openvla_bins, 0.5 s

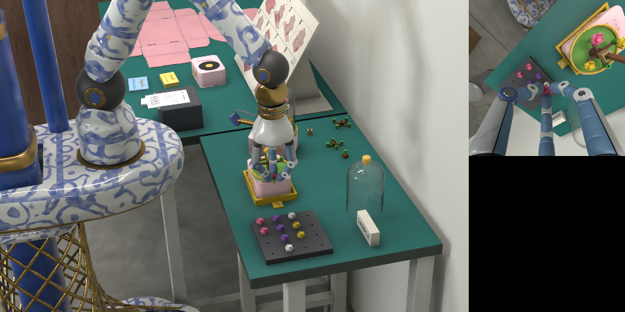R 86 38 1699, 5 85 53, 85 -31 41, 12, tips 0 -15 146, 13 7 147, -12 6 147. Base. Camera 1053, -5 -85 -53

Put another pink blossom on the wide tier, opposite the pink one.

136 74 155 124 67 90 0 128 128 128 129 127 128 128 128 128 128 128 128
